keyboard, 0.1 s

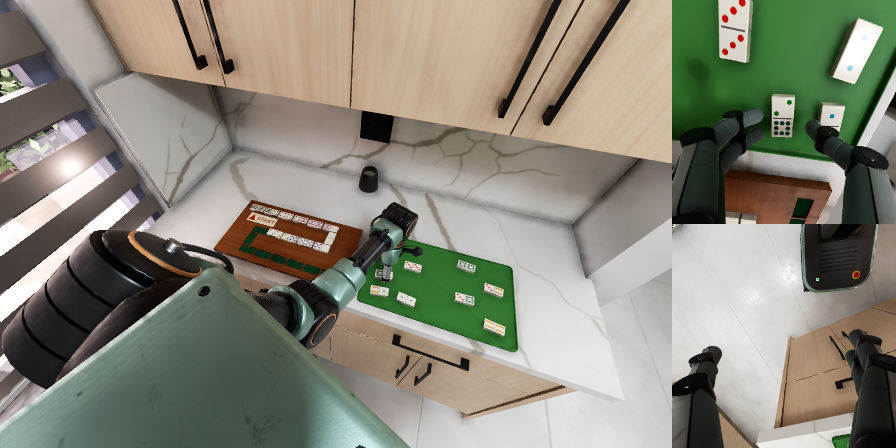R 321 664 -118, 8 100 -6, -73 10 68, 126, tips 0 -75 146, 12 74 147, -12 74 147. L 152 738 437, 0 100 0, -22 0 -98, 43, tips 0 31 146, 12 -30 147, -12 -29 147. Base. Head 40 50. Camera 783, 0 76 65, 100 0 0

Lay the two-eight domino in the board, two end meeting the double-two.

L> f8 w2 x7 thumb 0 -7 0 index 0 6 0 middle 0 7 0
